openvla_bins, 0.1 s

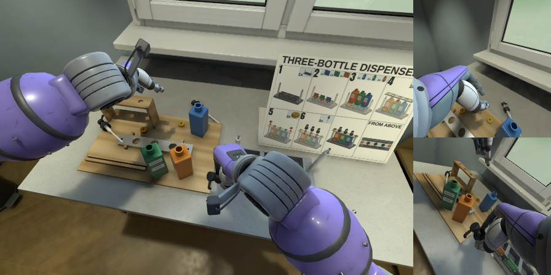R 35 95 469, -7 58 81, -26 -80 54, 14, tips 15 27 124, 15 67 125, 6 44 63, -10 42 57. L -134 -137 504, 47 11 88, 67 60 -43, 7, tips 15 -31 124, 16 -63 126, 6 -44 74, -10 -40 66. Base. Head 3 54. Camera 572, 0 -58 -81

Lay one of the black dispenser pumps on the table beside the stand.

136 135 129 125 141 122 0 128 128 128 128 128 128 128 128 128 128 128 128 128 128 128 128 128 128 18 128 128 128 128 128 128 128 128 128 128 128 128 128 128 128 128 128
